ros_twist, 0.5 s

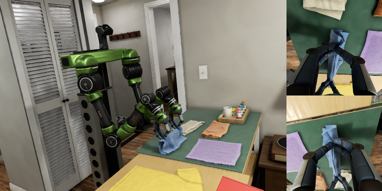R 474 -108 913, 1 0 -100, -100 8 -1, 0, tips 0 -9 145, 12 7 146, -12 7 147. L 485 63 912, 0 0 -100, 100 -3 0, 0, tips 0 9 145, 12 -5 147, -12 -5 147. Base. Camera 1072 -1150 1437, -54 81 -22, 84 53 -12

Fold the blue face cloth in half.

right_twist: {linear: {x: -0.063, y: 0.003, z: -0.057}, angular: {x: 0.00, y: 0.00, z: 0.00}}
right_gripper: {position: 0.000}
right_thumb: {thumb_x: 0.000, thumb_y: 0.000, thumb_z: 0.000}
right_index: {index_x: 0.000, index_y: 0.000, index_z: 0.000}
right_middle: {middle_x: 0.000, middle_y: 0.000, middle_z: 0.000}
left_twist: {linear: {x: -0.063, y: 0.002, z: -0.057}, angular: {x: 0.00, y: 0.00, z: 0.00}}
left_gripper: {position: 0.000}
left_thumb: {thumb_x: 0.000, thumb_y: 0.000, thumb_z: 0.000}
left_index: {index_x: 0.000, index_y: 0.000, index_z: 0.000}
left_middle: {middle_x: 0.000, middle_y: 0.000, middle_z: 0.000}
cmd_vel: {linear: {x: 0.000, y: 0.000}, angular: {z: 0.000}}
